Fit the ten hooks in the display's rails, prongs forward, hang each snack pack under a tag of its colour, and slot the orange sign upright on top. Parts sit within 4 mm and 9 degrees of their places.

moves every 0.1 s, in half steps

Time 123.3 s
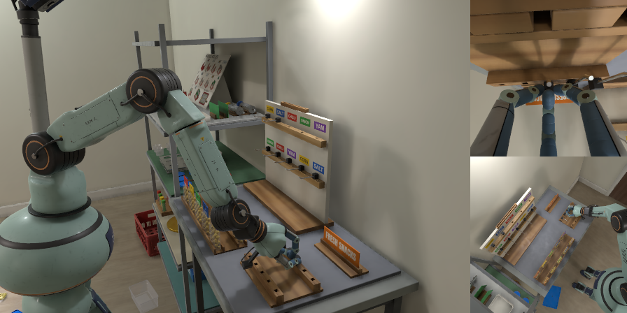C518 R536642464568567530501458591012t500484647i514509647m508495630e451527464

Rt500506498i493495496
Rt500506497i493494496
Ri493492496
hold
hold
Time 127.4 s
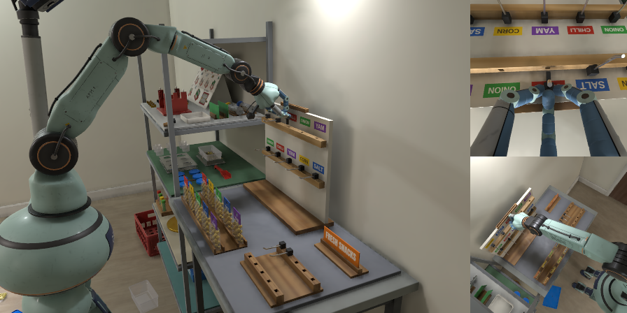C518 R543564569568564535495457590011t500485647i513509647m508495630e426496514

R507506503498502497500
R509508506498504497500
R506508505498504497500
R504510502
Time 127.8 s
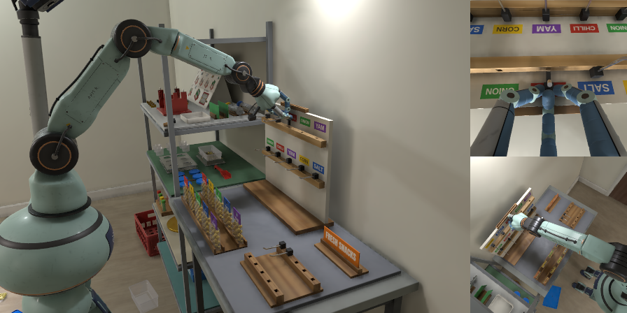C518 R545566570571563532496459591011t500485647i513509647m508495630e427498515

R501510502
R500512500
R500512500
R500512500
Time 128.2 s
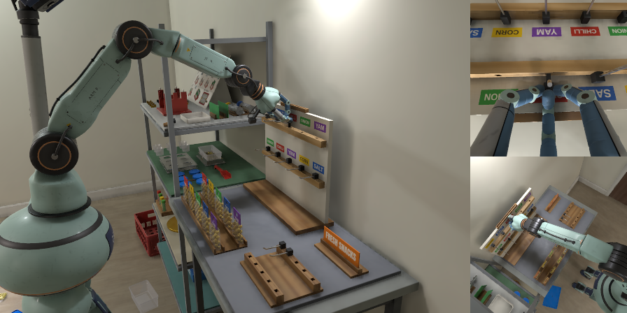C518 R545568571571563532496459591011t500485647i513509647m508495630e428498516

R500510500
R500510500
R500512500
R500512500
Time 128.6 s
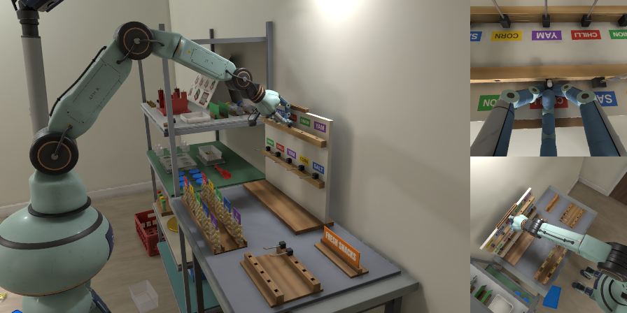C518 R545571571571563532496459591011t500485647i513509647m508495630e428499516

R499510498498500501500
R499506498
hold
hold
hold
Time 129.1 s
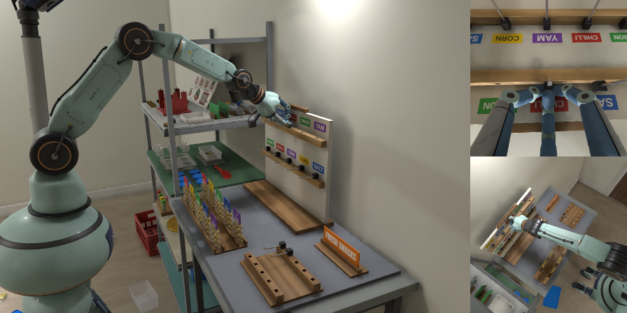C518 R545572570571564531496459591011t500485647i513509647m508495630e429499516

Rt500488499i508505500
Rt500491497i507504499
Rt500491497i507504499
Rt500495500i504502500
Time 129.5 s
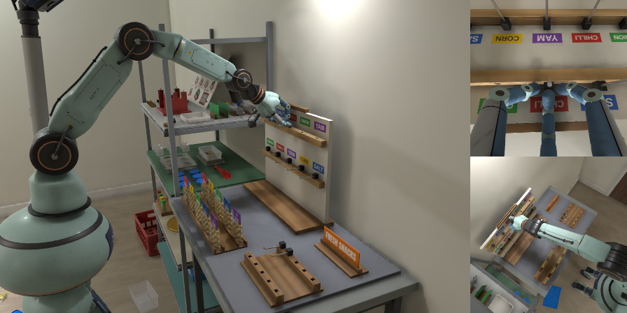C518 R545572570570564531496459591022t500475644i519512646m508495630e429499516

Rt500499502i501500501
Ri500499501
hold
Rt500501501
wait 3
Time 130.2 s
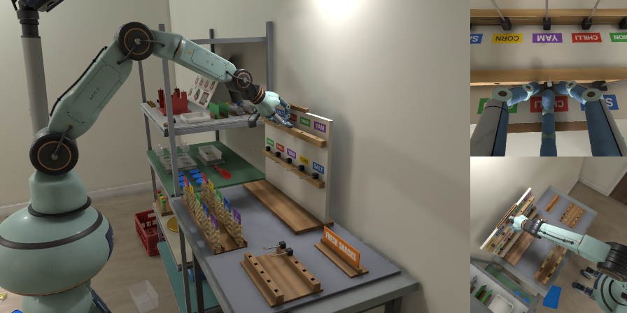C518 R545572570570564531496459591022t500475647i520512647m508495630e429499516

R487482495
R474464487
R467458477
R466466465500502500500
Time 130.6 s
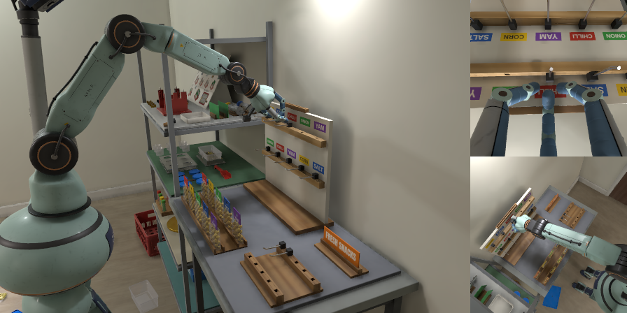C518 R539565567571563531496459591022t500475647i520512647m508495630e423495513

R472482452499504498500
R476500441498506497500
R484516438497506495500
R491526438497506495500
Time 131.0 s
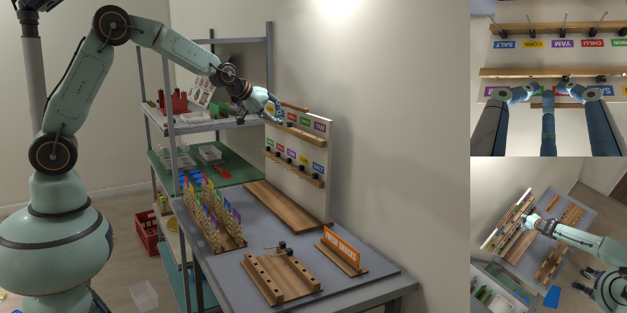C518 R534566554574562527499461592022t500475647i520512647m508495630e417489508

R492532435498506497500
R492542425
R494554414501500497500
R498562409
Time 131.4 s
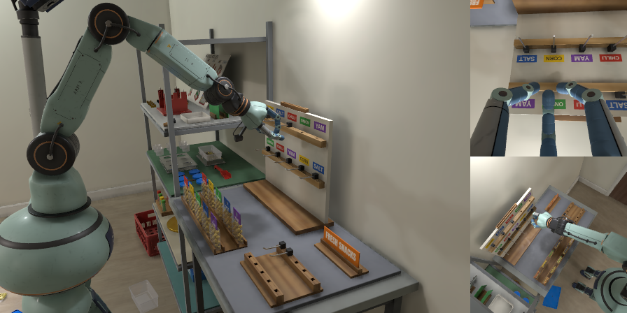C518 R533576537576560526499461592022t500475647i520512647m508495630e417488504

R496568410503496505500
R498570412503496508500
R498570416503496508500
R498574416501498509500
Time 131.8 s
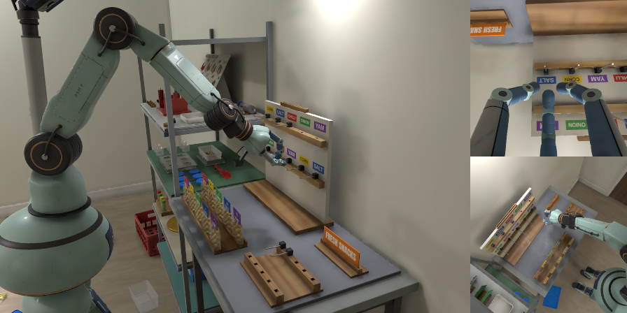C518 R532591518572563530499459591022t500475647i520512647m508495630e424492497

R499572418500498507500
R500574420501498504500
R500574420501500504500
R499576418
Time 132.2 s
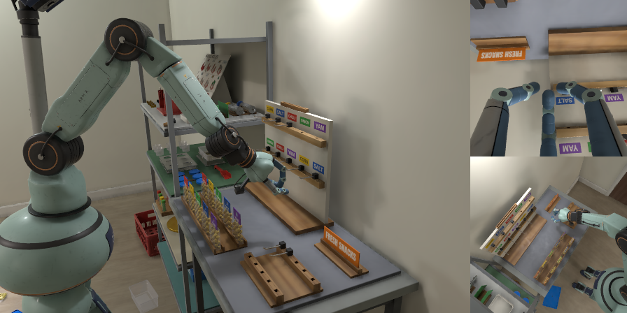C518 R532608501569566531500458591022t500475647i520512647m508495630e434499489

R499574418499500503500
R498574419
R495572419499502503500
R494566424
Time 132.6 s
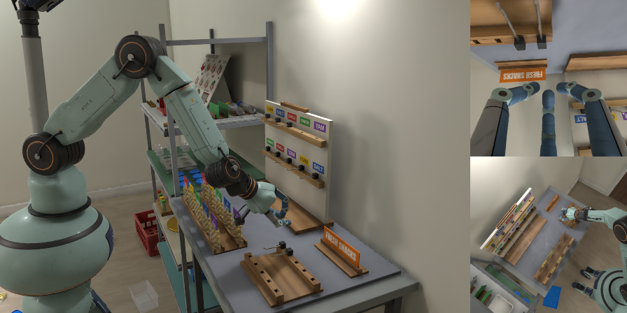C518 R532624483568567530501458591022t500475647i520512647m508495630e442509478

R495554433
R497542446
R496532459
R497518478
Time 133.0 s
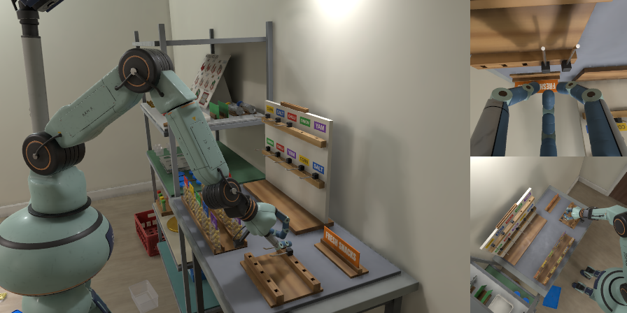C518 R531632472568567530501458591022t500475647i520512647m508495630e446516470

R500504493
hold
hold
hold
R504514502500498500500
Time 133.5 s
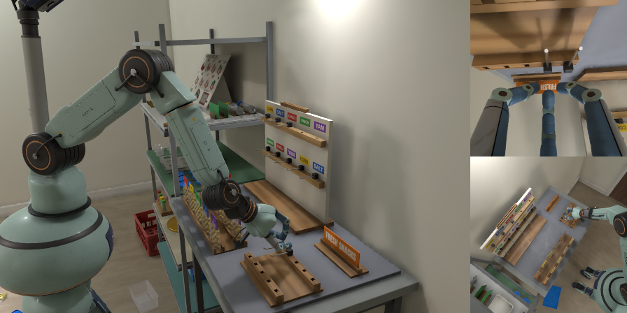C518 R531632472568567530501458591022t500475647i520512647m508495630e447517470

R507528503
R507534503502498499500
R504534502
R503528501
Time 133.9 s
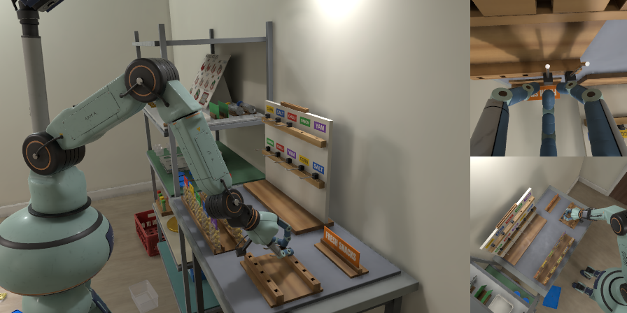C518 R532639473568566531499458591022t500475647i520512647m508495630e450522468

R501520502
R501510502
hold
hold
Rt500510500i493496500
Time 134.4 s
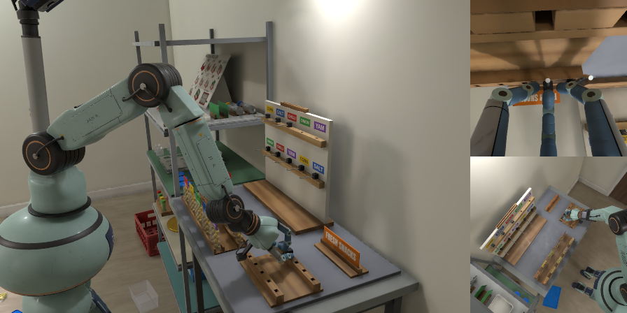C518 R532642473568566531500458591022t500475647i520512647m508495630e451524468

hold
hold
hold
Rt500503499i497497499
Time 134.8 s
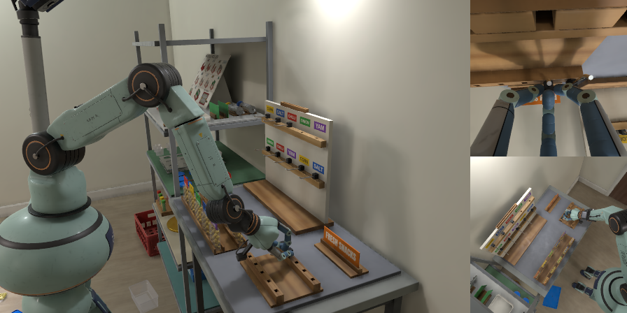C518 R532641473568566531500458591013t500483647i515509647m508495630e451524468

Rt500504498i496496498
Rt500505497i495495497
Rt500505497i494494497
Rt500506497i494493496
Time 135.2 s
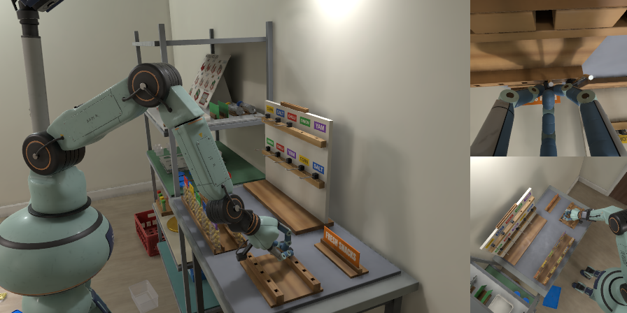C518 R532641473568566531500458591011t500484646i514509647m508495630e451524468

Ri494492496
hold
hold
R500478500
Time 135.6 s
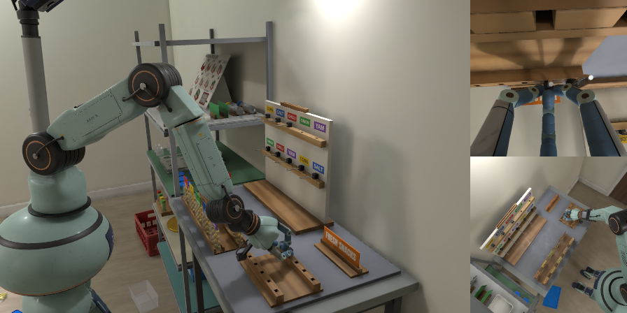C518 R532641473568566531500458591011t500484646i513508647m508495630e451524468

R501454502
R503438508
R506432520
R513426537
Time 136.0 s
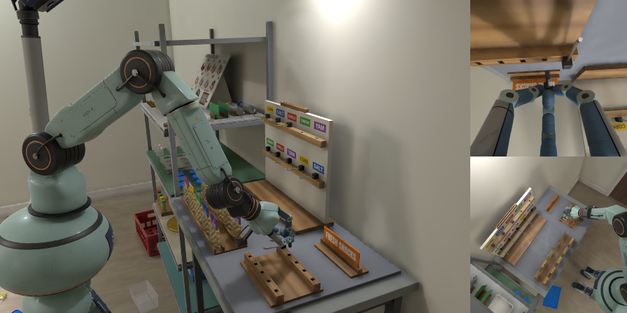C518 R533629475568566531500458591011t500484646i513508647m508495630e446516471

R517422554499500498500
R515424565
R515422572501498497500
R517424574499500496500
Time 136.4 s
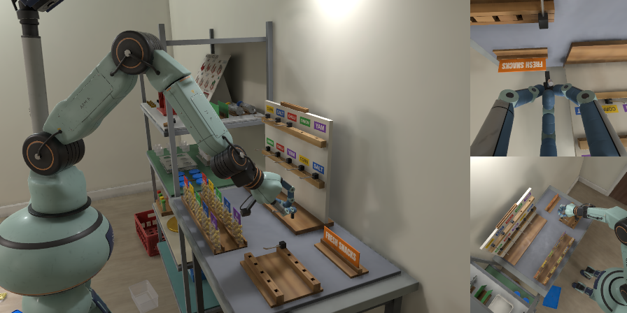C518 R536613488569566531499458591011t500484646i513508647m508495630e440505480

R515426575500500493500
R512428577499502491500
R510430578498504489500
R507436573496506488500
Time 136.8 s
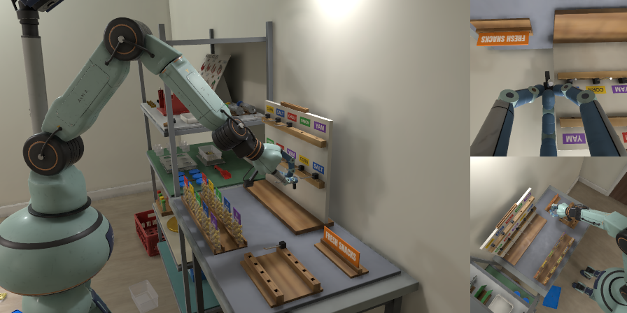C518 R539597504573562529498459591011t500484646i513508647m508495630e432498490

R505444564495510489500
R506454554491512494500
R503464544489512498500
R503468537489510502500
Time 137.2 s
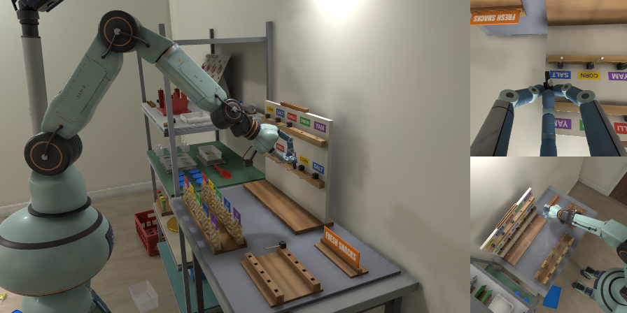C518 R540586516578559519503465594011t500484646i513508647m508495630e426493498

R502470535492508506500
R502470535495504511500
R502472535497502514500
R503472532501498512500
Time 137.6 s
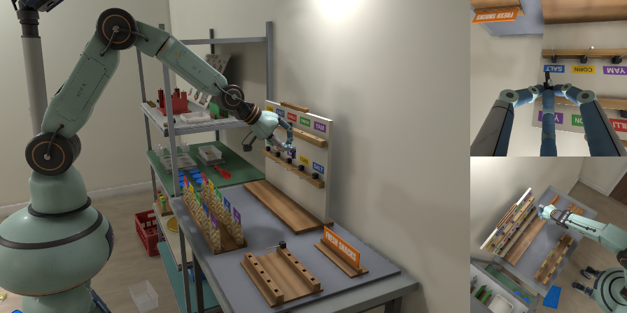C518 R541580524574566513509470595011t500484646i513508647m508495630e423492501

R503472532504494512500
R503466539510488510500
R504460548513484505500
R509452559513484498500
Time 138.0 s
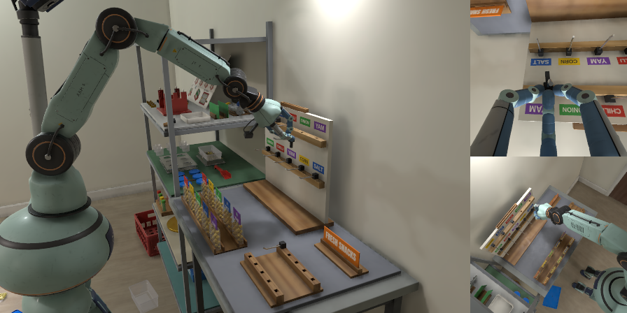C518 R541573532568569523504465594011t500484646i513508647m508495630e423491502

R512450567515484494500
R523462562513488494500
R532476551
R538490537
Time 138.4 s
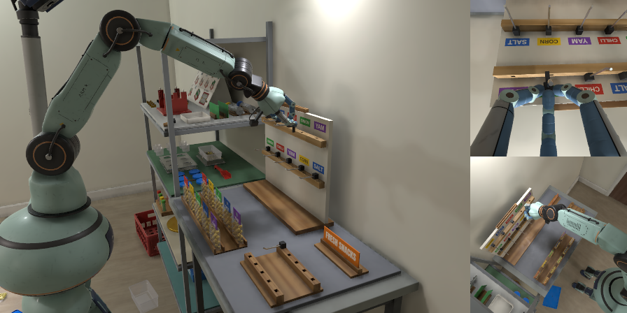C518 R545565546568565534496458591011t500484646i513508647m508495630e425493504

R539498524
R525502512
R509502503
R500498500501500497500
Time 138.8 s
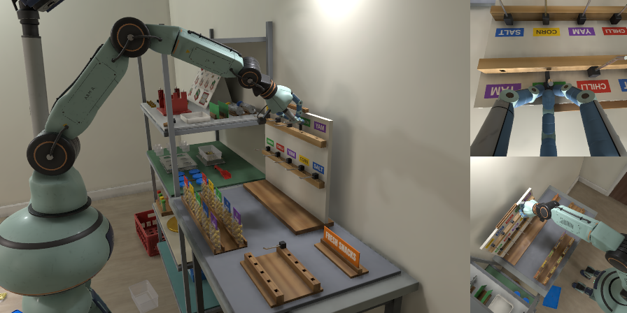C518 R551565549568565534496458591011t500484646i513508647m508495630e429497506

hold
R500500500
hold
hold
R501500502
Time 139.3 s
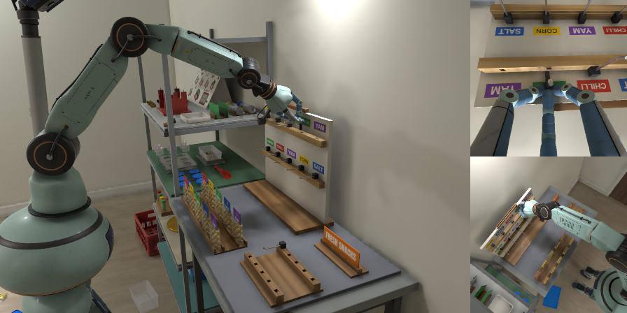C518 R551565549569564534495458590011t500484646i513508647m508495630e429497506

R505502504503500501500
R508504504506500501500
R508506504506500501500
R506508505506500501500
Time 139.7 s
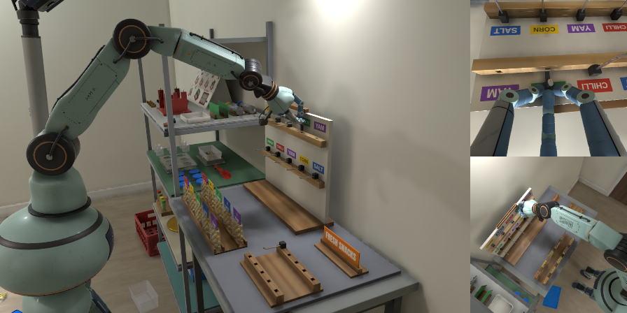C518 R553566550568564536495455589011t500484646i513508647m508495630e431498506

R505508504
R503510501
R500510500
R500512500
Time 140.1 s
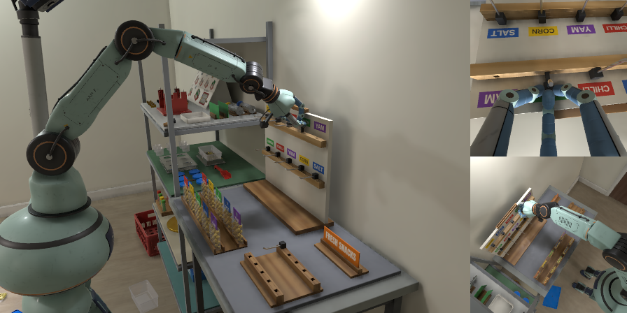C518 R553568550568563537495454589011t500484646i513508647m508495630e432499506

R500512500
R500512500
R500510500
R500512500
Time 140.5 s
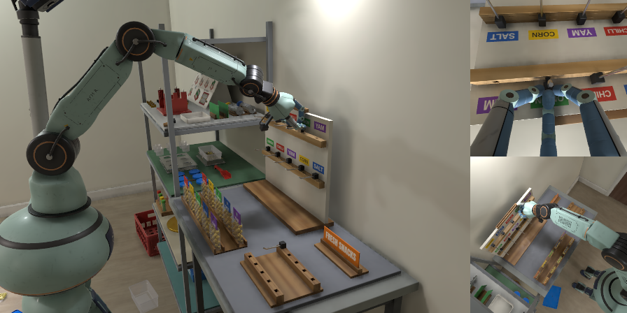C518 R553570550568563537495454588011t500484646i513508647m508495630e432500506

R500512500
R500510500
hold
hold
hold
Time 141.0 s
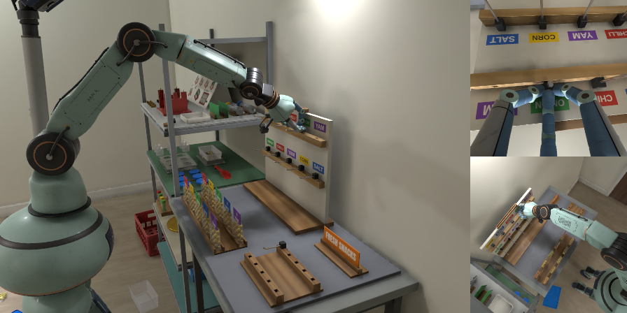C518 R553572550568563537495454589011t500484646i513508647m508495630e433500507

Rt500487499i507504500
Rt500491497i508504499
Rt500491497i507504499
Rt500495500i505503500
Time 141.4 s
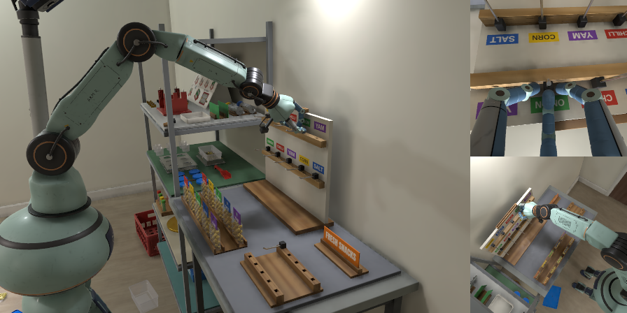C518 R553572550568563537495454588022t500475644i519511646m508495630e433500507

Rt500499502i501500501
Rt500501503i499499501
Rt500503502
R500502500t500505502
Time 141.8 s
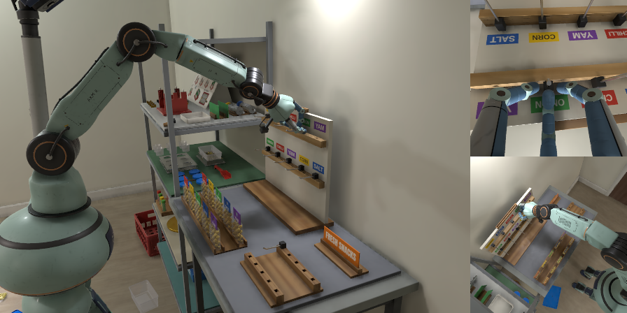C518 R553572550568563537495454589022t500475646i520512647m508495630e433500507

Rt500506500
Rt500503500
Rt500499499
Rt500496500
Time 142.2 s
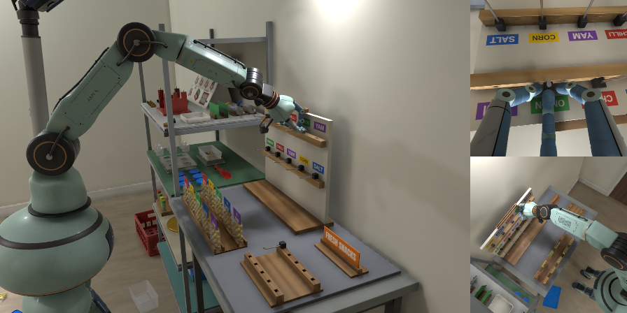C518 R553572550568563537495454589019t500479647i520511647m508495630e433500507

R497496499
R487482495
R473466489
R464462479
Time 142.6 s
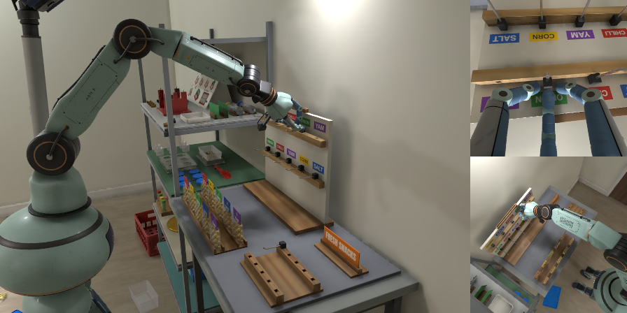C518 R550568549568563537495454588021t500476647i520511647m508495630e430497506

R458470468498502501500
R455490456495504503500
R455508446492506506500
R458526439488512508500
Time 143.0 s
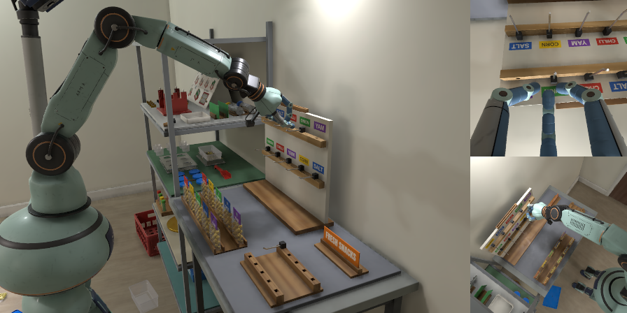C518 R541565540568565533499456590021t500476647i520511647m508495630e421490502

R461538437483516507500
R470540446484516501500
R478538454487516495500
R483536461492510488500
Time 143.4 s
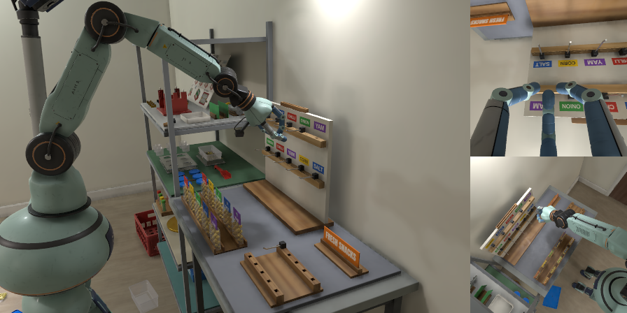C518 R534574528571569517510466594021t500476647i520511647m508495630e417488501

R486534466495504486500
R492530467499502488500
R494526470503500491500
R493528473504496492500
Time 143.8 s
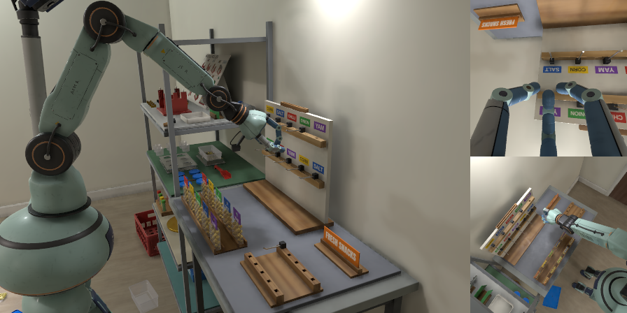C518 R532580521577562515509466594021t500476647i520511647m508495630e417488499

R492532471507492495500
R491542465509488499500
R492552457509488503500
R492564450508488509500
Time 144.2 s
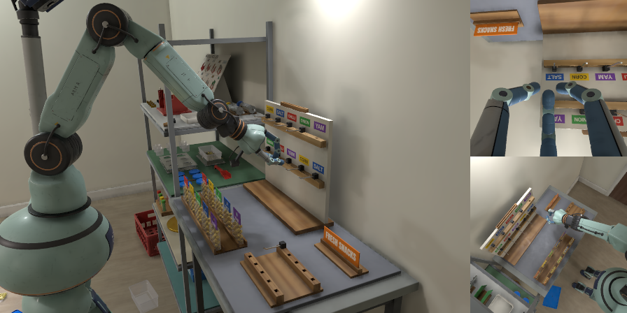C518 R530589514576560524501461592021t500476647i520511647m508495630e422490495

R494576441506490513500
R494582439504494512500
R497588436501496509500
R499588438499498506500
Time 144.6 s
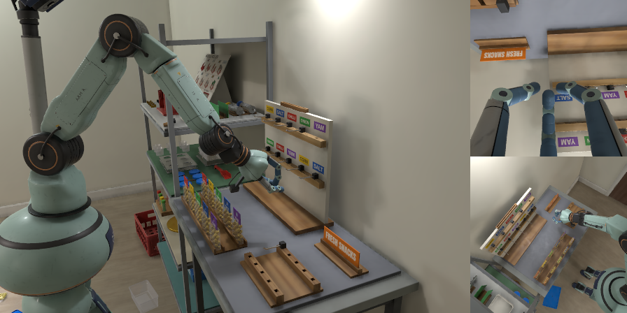C518 R529606501570565531500458591021t500476647i520511647m508495630e432498488

R499588438499500506500
R497584439
R496574445
R493564451
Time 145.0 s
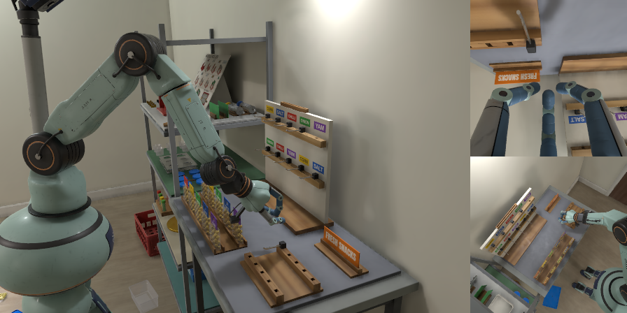C518 R528624488568567531500458591021t500476647i520511647m508495630e443509479

R492548460
R493534468
R496518483
R498504497
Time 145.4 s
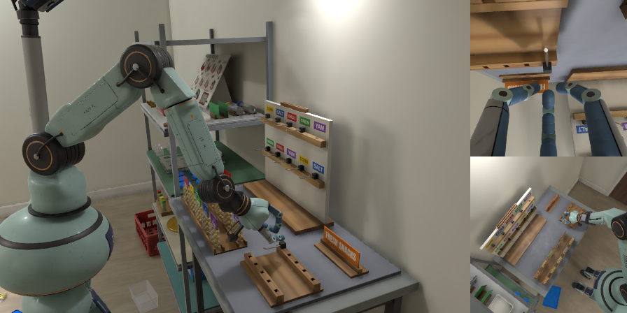C518 R527632481568567531500458591021t500476647i520511647m508495630e446514475

hold
hold
R506514501498498501500
R509528503
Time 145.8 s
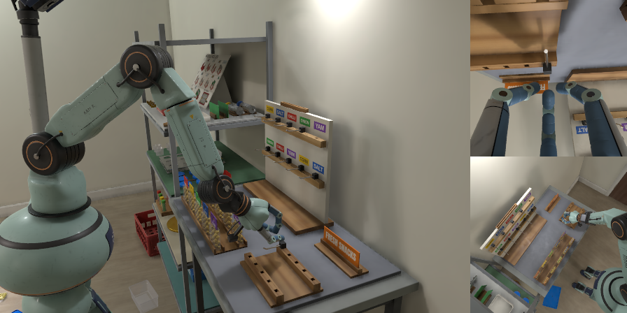C518 R527633482568567530500458591021t500476647i520511647m508495630e447515475

R508534504
R505534504
R504528502
R503522501
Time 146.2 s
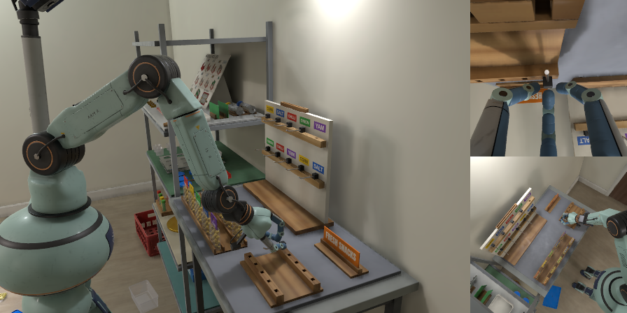C518 R528640482567567531500459591021t500476647i520511647m508495630e450521474

hold
R500504500
hold
hold
Rt500509500i494496500
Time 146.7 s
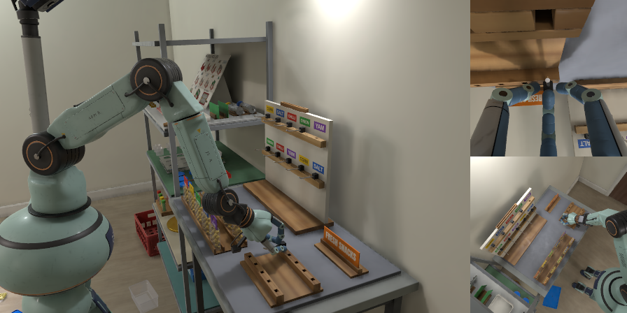C518 R529642482567567531500459591021t500476647i520511647m508495630e451522474

hold
Ri495497500
hold
Rt500503499i496498499
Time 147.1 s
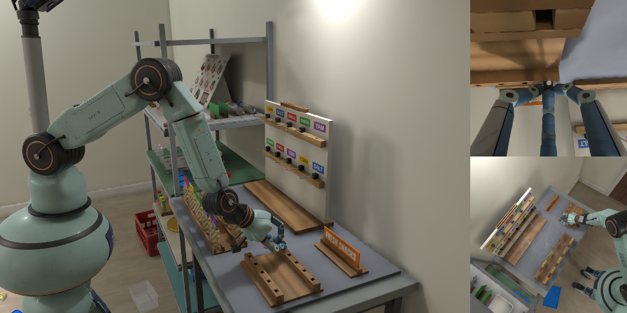C518 R529642482567567531500459591013t500483647i515509647m508495630e451522474

Rt500505498i495497498
Rt500506498i494496498
Rt500507497i493495497
Ri493494496
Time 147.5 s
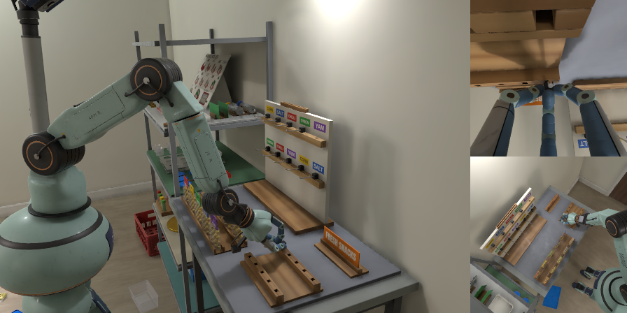C518 R529642482567567530500459591011t500485647i514509647m508495630e451522474

Rt500507497i493493495
hold
hold
R500476500
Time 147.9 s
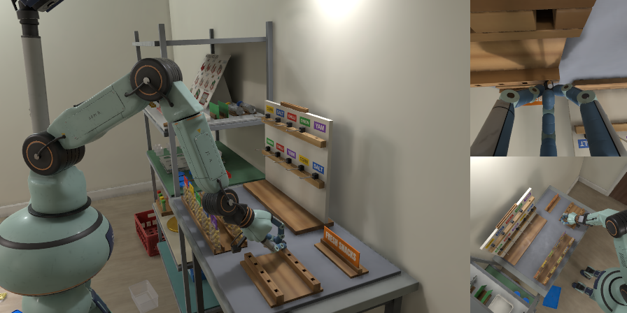C518 R529642482568567530500459591011t500485647i513509647m508495630e451522474

R501452502
R503430508
R505420518500498500500
R510410529499498498500
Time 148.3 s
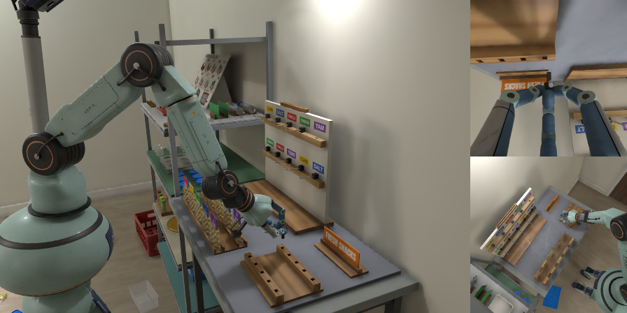C518 R529628484568567531500459591011t500485647i513509646m508495630e445512477

R514408539499500496500
R517406546500502493500
R518410551498504489500
R521414551494508487500
